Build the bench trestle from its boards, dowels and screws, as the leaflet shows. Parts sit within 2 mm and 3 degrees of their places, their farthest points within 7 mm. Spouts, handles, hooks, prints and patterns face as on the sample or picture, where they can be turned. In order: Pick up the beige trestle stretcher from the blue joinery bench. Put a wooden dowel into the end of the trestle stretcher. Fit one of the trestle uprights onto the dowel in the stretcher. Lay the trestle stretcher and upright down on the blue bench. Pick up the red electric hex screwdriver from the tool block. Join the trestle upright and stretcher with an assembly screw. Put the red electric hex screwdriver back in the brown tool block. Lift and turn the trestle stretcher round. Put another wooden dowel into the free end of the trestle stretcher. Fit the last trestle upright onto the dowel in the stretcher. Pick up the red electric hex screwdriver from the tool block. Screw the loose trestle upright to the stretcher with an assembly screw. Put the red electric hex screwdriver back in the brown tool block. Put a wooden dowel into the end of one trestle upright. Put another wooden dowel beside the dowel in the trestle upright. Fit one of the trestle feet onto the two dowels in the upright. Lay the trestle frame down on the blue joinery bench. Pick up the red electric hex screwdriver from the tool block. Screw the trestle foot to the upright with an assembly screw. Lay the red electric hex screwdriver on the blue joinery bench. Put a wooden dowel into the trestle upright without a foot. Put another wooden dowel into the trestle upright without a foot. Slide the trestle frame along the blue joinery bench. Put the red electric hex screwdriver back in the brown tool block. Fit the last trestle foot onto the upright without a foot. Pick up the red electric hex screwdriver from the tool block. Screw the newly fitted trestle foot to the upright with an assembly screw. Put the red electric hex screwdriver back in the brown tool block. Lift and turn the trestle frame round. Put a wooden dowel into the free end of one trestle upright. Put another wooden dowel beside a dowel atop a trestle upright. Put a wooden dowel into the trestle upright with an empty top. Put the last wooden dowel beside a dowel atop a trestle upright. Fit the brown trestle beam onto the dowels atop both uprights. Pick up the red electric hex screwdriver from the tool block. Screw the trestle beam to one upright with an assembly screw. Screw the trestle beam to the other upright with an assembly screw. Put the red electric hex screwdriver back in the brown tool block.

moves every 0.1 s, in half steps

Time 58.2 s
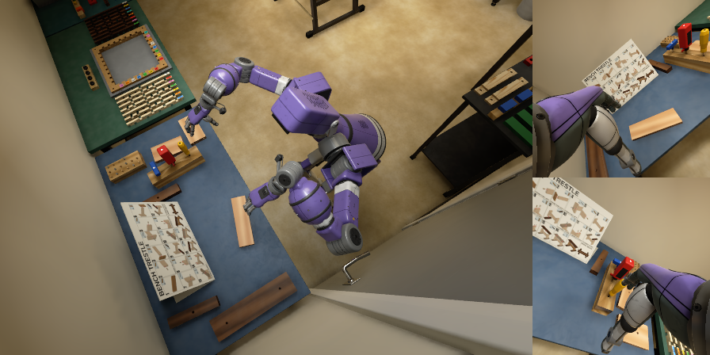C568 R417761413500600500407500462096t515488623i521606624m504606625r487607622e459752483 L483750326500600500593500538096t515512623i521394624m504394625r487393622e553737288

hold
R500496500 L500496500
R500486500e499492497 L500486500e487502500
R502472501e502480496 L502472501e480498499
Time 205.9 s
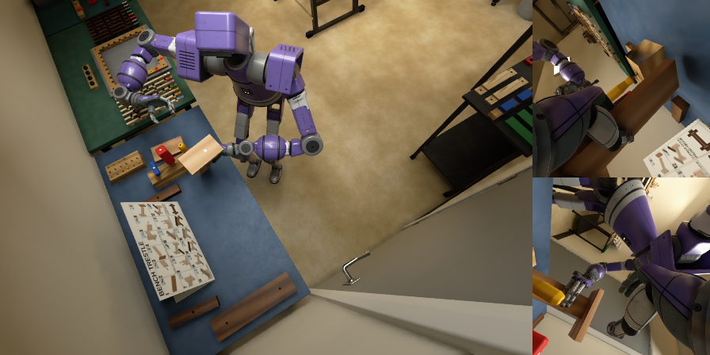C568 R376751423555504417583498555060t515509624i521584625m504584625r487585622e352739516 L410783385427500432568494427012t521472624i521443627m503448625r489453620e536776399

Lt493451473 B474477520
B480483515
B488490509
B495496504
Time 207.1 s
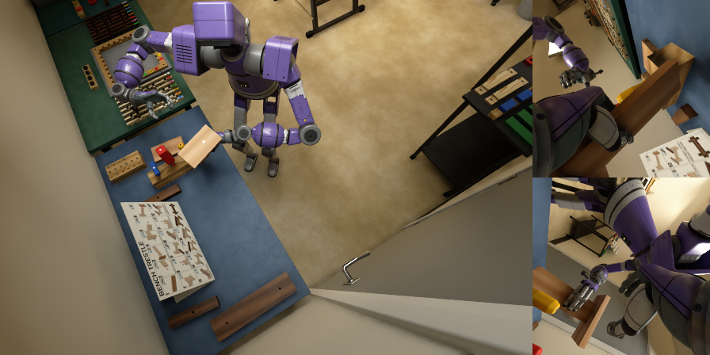C568 R374751428559504419581498559060t515509624i521584625m504584625r487585622e345739521 L410776392436514424577505436012t519473624i521444627m501449625r487453620e534774411

L502452505534484495500t494451473m504514492r503510495
L502456505533484497500
L503460504533484497500m502512494
L503462504533484497500i497542474m502511494r501508495
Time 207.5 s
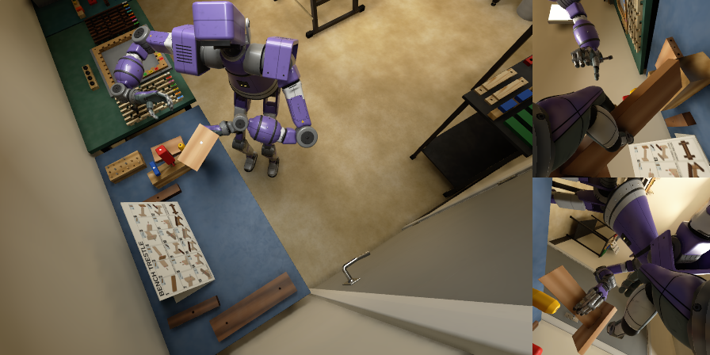C568 R374751428559504419581498559060t515509624i521584625m504584625r487585622e345739521 L411768393446535423584518449012t519474624i521445627m502449625r489453620e529771406

L503464504533484497500m502512493
L503468504533484497500
L503470504533482497500m500509495
L503472504533484497500
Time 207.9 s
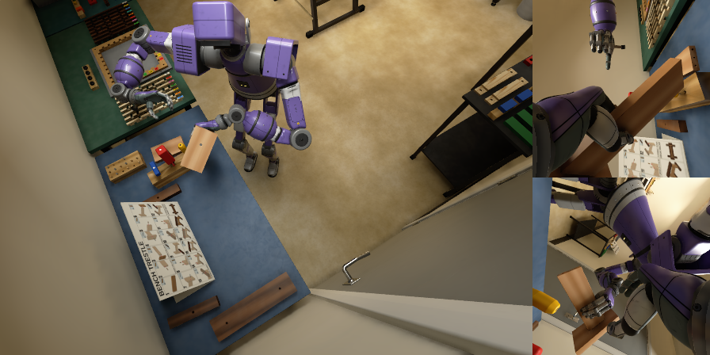C568 R374751428559504419581498559060t515509624i521584625m504584625r487585622e345739521 L412762394456555429590527465012t519474624i521445627m505448625r489452620e522771403

L504474502532486499500
L504476502533486497500
L502480501533488497500
L502482501534490500500
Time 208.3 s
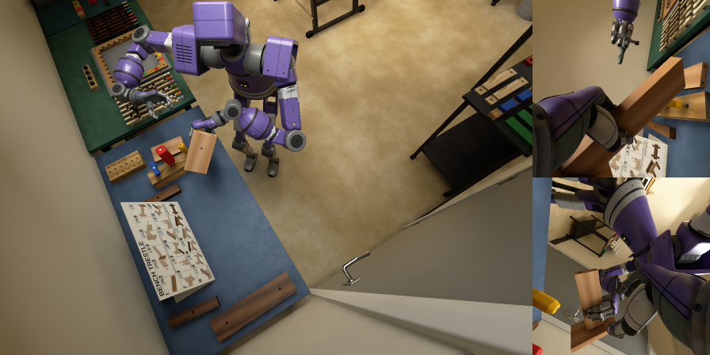C568 R374751428559504419581498559060t515509624i521584625m504584625r487585622e345739521 L413759394463572441593533481013t518474624i521445627m505448626r489451620e515769400

L503482499536490501500i496541475m500510495r500509494
L504486500537490499500
L504486500535490498500
L504488500532490499500i496540475m501511494r503512493
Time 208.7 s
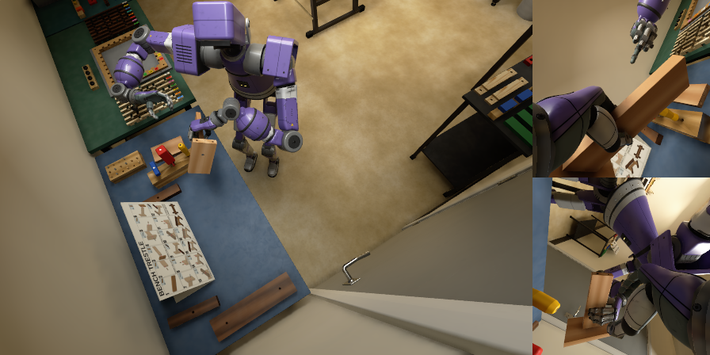C568 R374751428559504419581498559060t515509624i521584625m504584625r487585622e345739521 L414757395467585460594535498013t516475624i521446627m504448626r486451620e511768398

L504490500534488500500
L504492500535488498500
L504494497535490498500t497448472i496538476m499508496r502512493
L504494497534492500500
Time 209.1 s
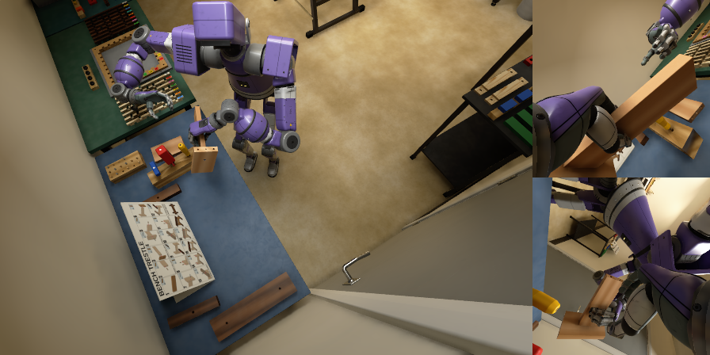C568 R374751428559504419581498559060t515509624i521584625m504584625r487585622e345739521 L414756395469593479593534513013t514476624i521448626m506448626r487450621e508768398

L505496498534492500500i496536477r503513492
L504496500535494503500r506516491
L505498498537496504500r507517490
L505502498535498503500
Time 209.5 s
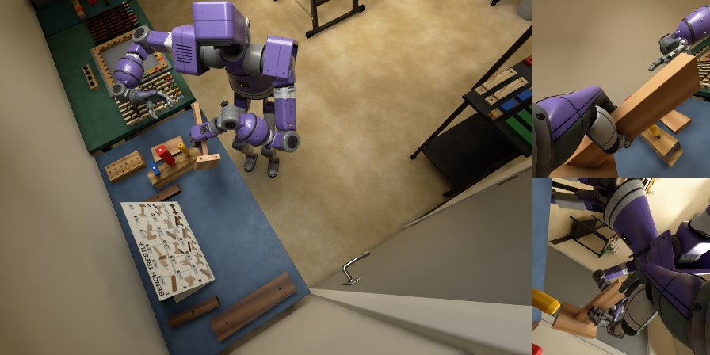C568 R374751428559504419581498559060t515509624i521584625m504584625r487585622e345739521 L416756396468594507592529527013t512477624i521449626m505448626r486449622e507769399

L505504498535498503500t502447472i496535478m499509495r504517490
L505504498535498503500
L505506498534498504500
L505506498536496505500i496534479m501510495r502516490
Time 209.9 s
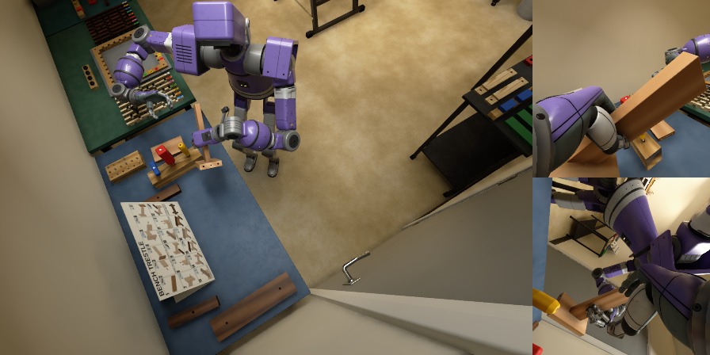C568 R374751428559504419581498559060t515509624i521584625m504584625r487585622e345739521 L416757397465588532591524535013t510478624i521450625m503448625r489448622e508772402

L505510498537496504500
L505512498537498504500t506446473i496532480r501515490
L505514498534500504500
L506516501534500504500t508446473m500509495r500515490
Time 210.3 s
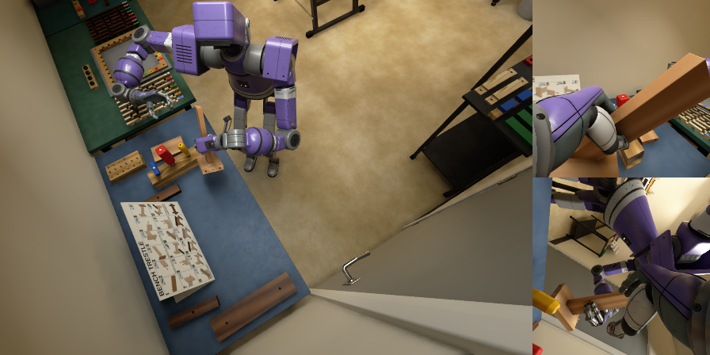C568 R374751428559504419581498559060t515509624i521584625m504584625r487585622e345739521 L417760397461575554589516542013t509478624i521451625m505448626r492447621e509776406

L506518501536500505500t509446473r498512492
L504520500536502508500
L505522498535506512500
L505526498532506512500t511446472m502510494r500512492
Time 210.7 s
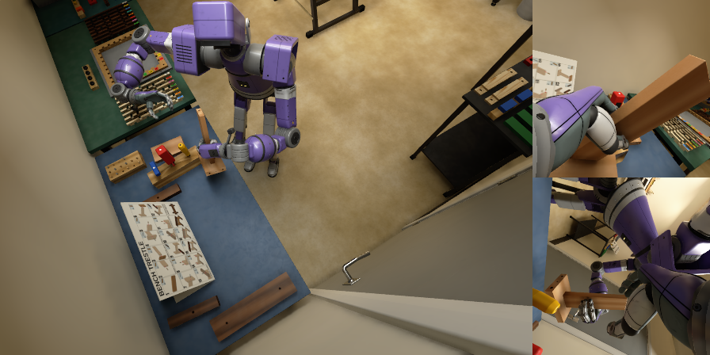C568 R374751428559504419581498559060t515509624i521584625m504584625r487585622e345739521 L418764398459554573590511543013t508477624i521451625m503448626r490447620e509781411

L504530500533506511500
L504532502533506511500
L505536503534508513500t512446472m499509496r499511493
L506538501534508513500
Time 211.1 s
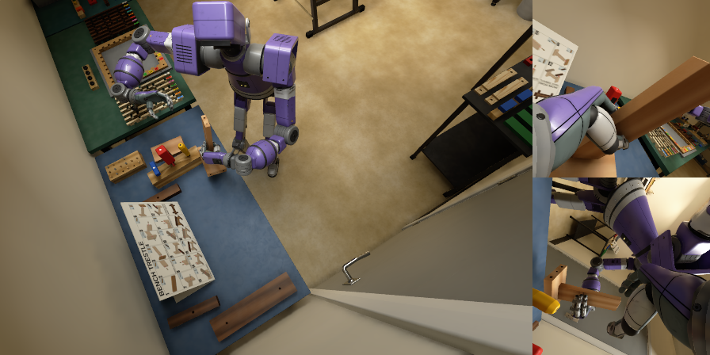C568 R374751428559504419581498559060t515509624i521584625m504584625r487585622e345739521 L419771399459530586591509541013t509477624i521451625m504448626r489446619e508786418

L504540502533506511500t513446472e500510516
L504546502533506511500t513446472m501510495e505508512
L505554503530506511500e502506510
L504552502525504509500e499504506
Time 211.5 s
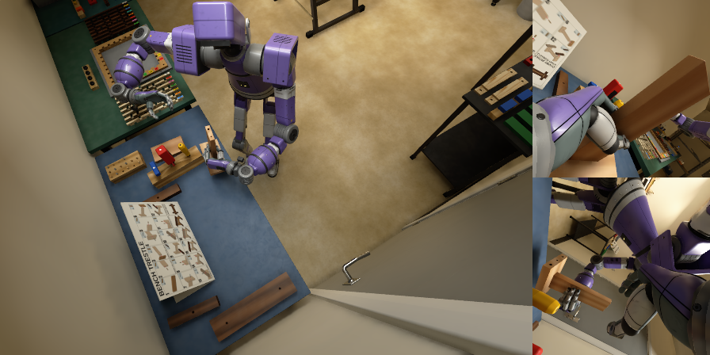C568 R374751428559504419581498559060t515509624i521584625m504584625r487585622e345739521 L420780399461505592592507539013t510477624i521450625m504448626r488447619e508788421

L502534501513502505500t514445472e499500502
L500512500
hold
hold
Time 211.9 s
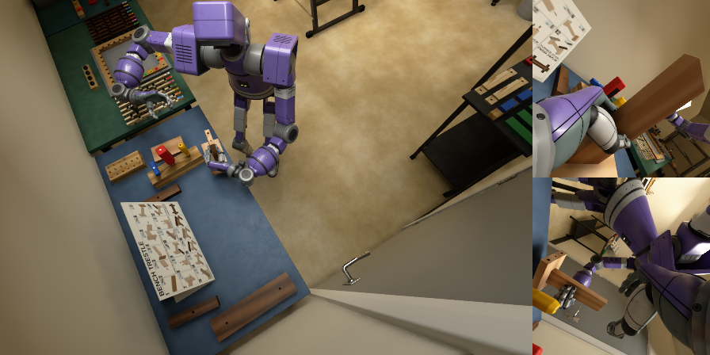C568 R374751428559504419581498559060t515509624i521584625m504584625r487585622e345739521 L420783400461501592592507538013t512478624i521450626m504448625r489449618e508788421

hold
Lt513445471
hold
L500496500
hold
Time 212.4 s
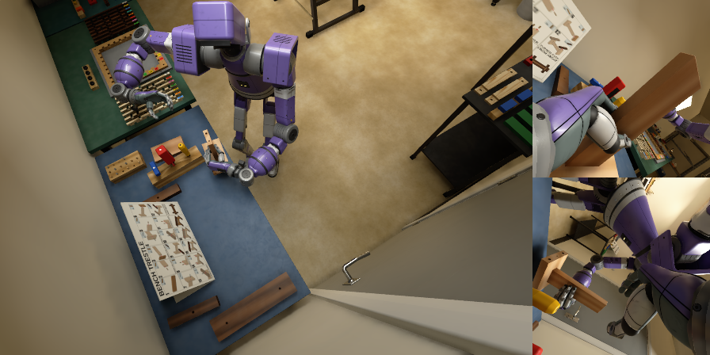C568 R374751428559504419581498559060t515509624i521584625m504584625r487585622e345739521 L420783400462502592592507538013t514477624i521449626m504449625r489450617e508788421

Li496534479r501507496
hold
hold
L502516501
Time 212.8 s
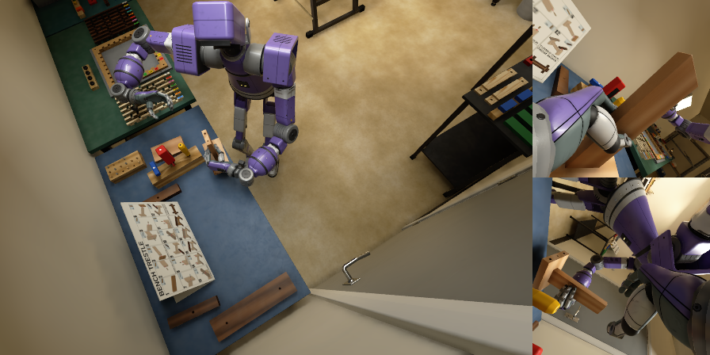C568 R374751428559504419581498559060t515509624i521584625m504584625r487585622e345739521 L420783399461502592592507538013t514477625i521449626m504449625r489450617e508788421

L502532501
L500526500
hold
Lt512445470r500506497
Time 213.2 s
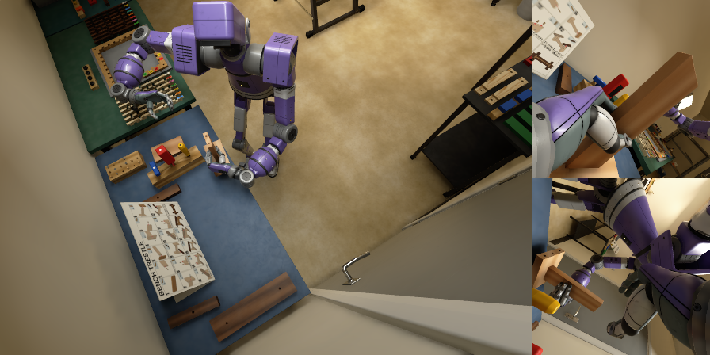C568 R374751428559504419581498559060t515509624i521584625m504584625r487585622e345739521 L420788399462501592592507538013t514477625i521449626m504449625r489450617e507788422

hold
hold
hold
hold
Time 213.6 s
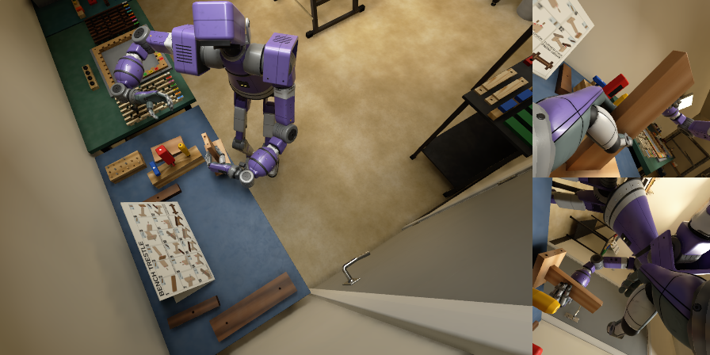C568 R374751428559504419581498559060t515509624i521584625m504584625r487585622e345739521 L420788399462502592592507538013t516477625i521448626m504449625r489451617e507788422

L503510499495492497500
L505524498487486495500
L507530499482482495500
L507524499483484498500t510446471i496536478m501510495r500504498
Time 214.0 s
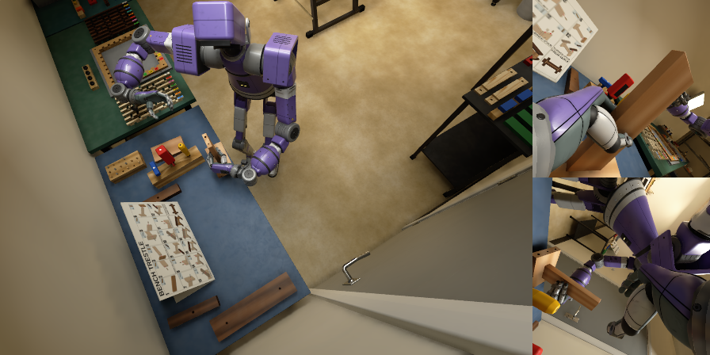C568 R374751428559504419581498559060t515509624i521584625m504584625r487585622e345739521 L421792399454510588589508545013t516477625i521448626m504449625r489451617e510790425

L504514500490490497500
hold
hold
hold
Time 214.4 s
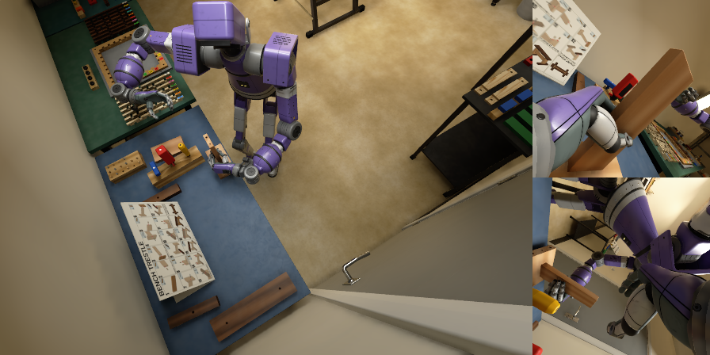C568 R374751428559504419581498559060t515509624i521584625m504584625r487585622e345739521 L421794399450514586587509549013t516477625i521448626m507449626r488451617e512790427

L500508500496498503500
L499518502492498502500
L499518502
L500514500497500501500
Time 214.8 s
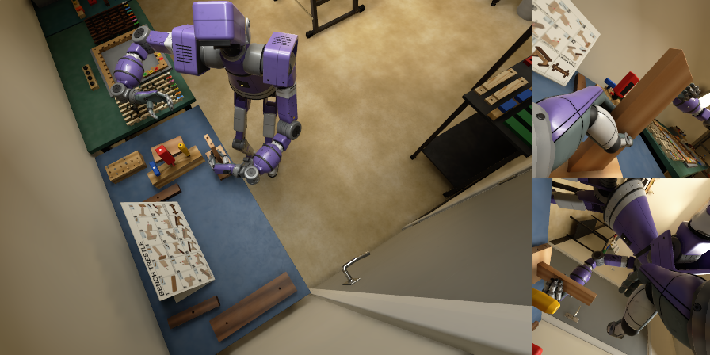C568 R374751428559504419581498559060t515509624i521584625m504584625r487585622e345739521 L421797399449516585586512549013t517477625i521448626m507449626r488451617e512791428

hold
L500502500
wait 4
L500504500
Lt508446471m498510494r501503499
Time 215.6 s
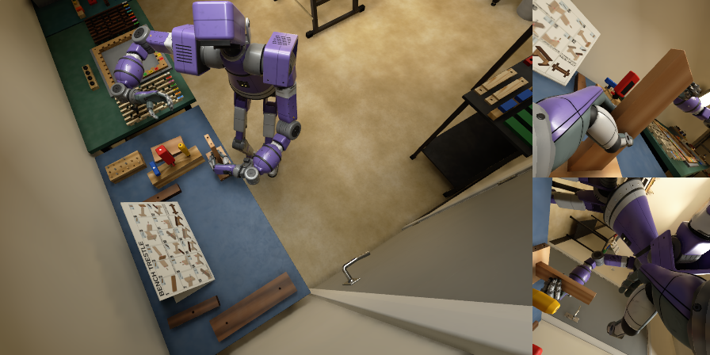C568 R374751429559504419581498559060t515509624i521584625m504584625r487585622e345739521 L421798399449516584586513549013t517477625i521448626m507449626r488451617e511791428

hold
hold
Ri500502500m500499500
Rt500495501i499507501m500490497r500493499 Lt507446471m502511494r500503499
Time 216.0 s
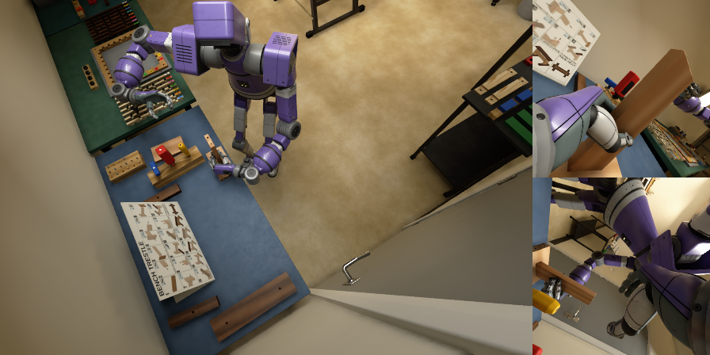C568 R374751429559504419581498559060t515509624i521585625m504584625r487585622e345739521 L421798399449516584586513549013t517477625i521448626m503449625r489451617e511791428

Rt500487501i497514501m500471481r501473488
Rt500482500i495518499m501464463r502457465
Rt500484498i496514497m502473460r502465451
Ri497507498m502488472r502483461
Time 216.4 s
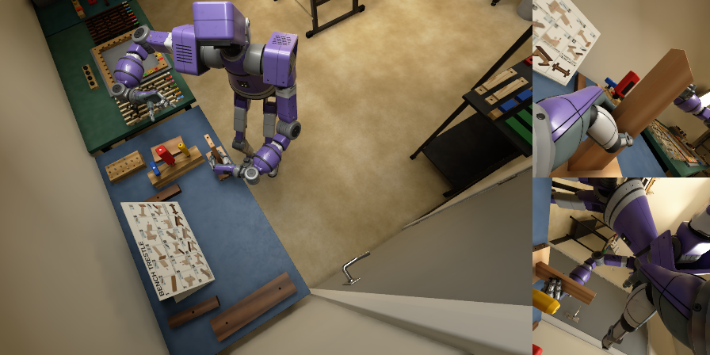C568 R374751429559504419581498559069t515490624i516603625m505545585r489540580e345739521 L421798399449516584586513549013t517477625i521448626m506449625r489451618e511791428

Rr501497481
Rm500498493r501499494
Rm500500495r500501496
hold
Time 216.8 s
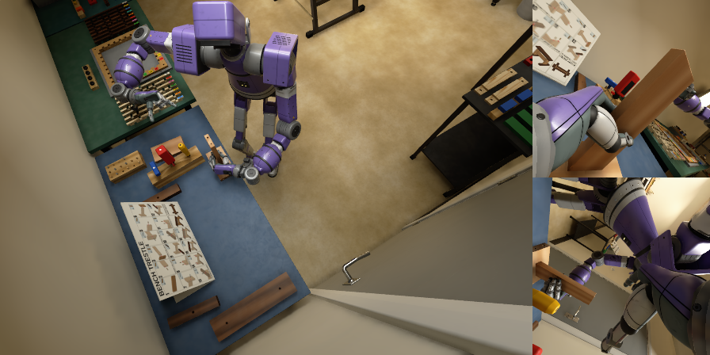C568 R374751429559504419581498559072t515488623i515606624m506543575r490540567e345739521 L421798399449516584586513549013t517477625i521448626m506449625r489451618e511791428

hold
hold
hold
hold
hold
hold
hold
Lt505446471
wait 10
Lm499511493r500502500
hold
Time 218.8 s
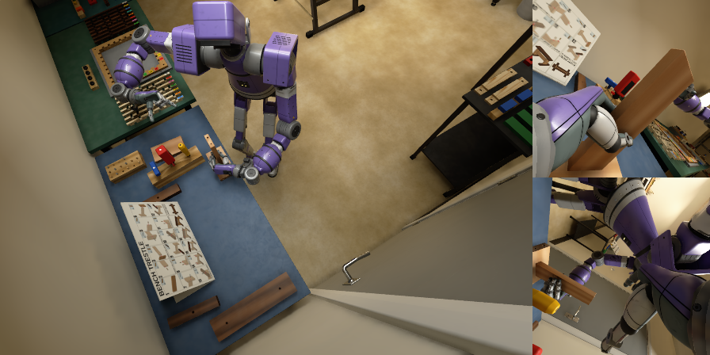C568 R374751429559504419581498559072t515488623i515606624m506544574r490540566e345739521 L421798399449516584586513549013t517477625i521448626m504449625r489450618e511791428

hold
Lt505446471r500504499
hold
R494504490502506496500t500511502i500489502
R485510476507516490500t500516502i500483502 Lr501505498
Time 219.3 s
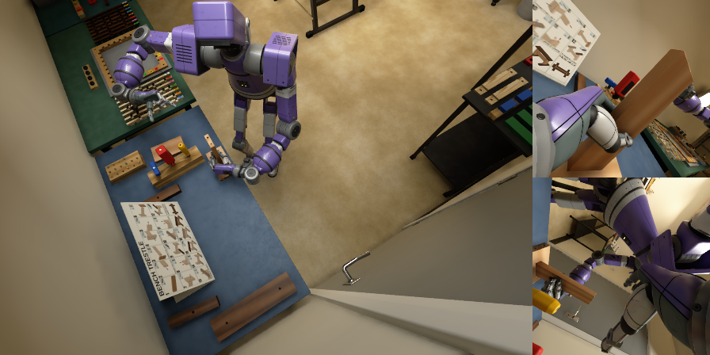C568 R374752428557504418582497557069t515490623i515603624m506544574r490540566e345739521 L421798399449516584586513549013t516477625i521448626m502449625r488451619e511791428

R475516462511524488500t500515501i500484501
R468520454512530486500t500511500i500489500
R460524447511534488500t500509500i500489500
R450528444509536491500t500512500i500488500
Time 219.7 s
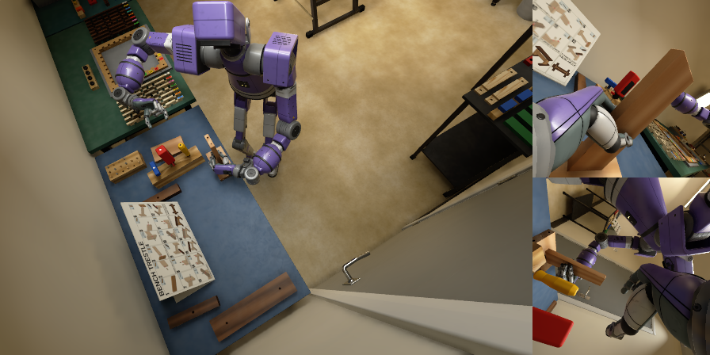C568 R366756418540506408591484538042t515507625i515584626m506544574r490540566e344739520 L421798399449516584586513549013t516477625i521448626m502449625r489451619e511791428

R446532444506536494500t500511500i500489500
R443534445501538494500t500510500i500488500e495504488
R447534451500540496500t500509500i500488500
R450532458503538499500t500509500i500489500 Lt504446471
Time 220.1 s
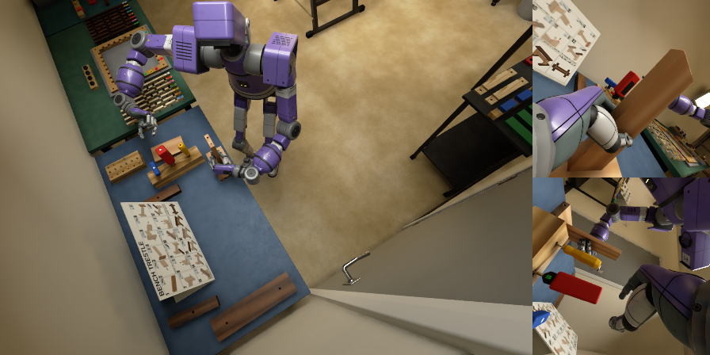C568 R354763406514507401597479512021t515520625i515569626m506544574r490540566e343741517 L421798399449516585586513549013t516477625i521448626m502449625r489451619e511791428

R454530459509538500500t500511500i500494500
R459528462513536498500t500503499i500495499
R463524467514536499500t500509497i501490497m500500498r500500498
R466522471514536499500t500503500i500499500m500500501r500500499
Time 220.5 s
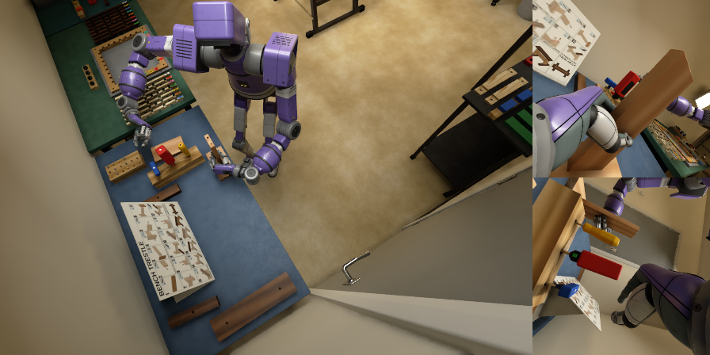C568 R343769398487515402596478484008t515529624i516560625m506544574r490540566e343743516 L421798399449516584586513549013t516477625i521448626m502449625r489451619e511791428

R469522472513536498500t500506499i501496499m500499500
R473522474513536498500t501510497i502492497m500500497r500500498
R473522474513538498500t500499500i500502500m500500501r500500501
R475520478511538497500i498507502m500500501
